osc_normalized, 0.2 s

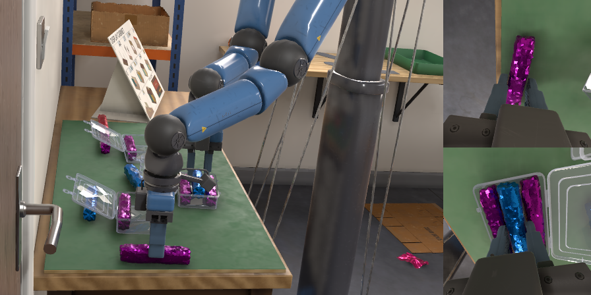R 358 102 62, 0 3 -100, 95 -32 0, 28. L 551 394 43, 0 0 -100, -31 -95 0, 29. Base. Camera 937 1492 639, -39 -86 -32, -92 38 10

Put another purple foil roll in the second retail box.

[-0.002, 0.006, -0.013, -0.030, -0.002, -0.001, 0.08, 0.000, 0.002, 0.000, 0.000, 0.000, 0.000, 0.45, 0.000, 0.000, 0.000]
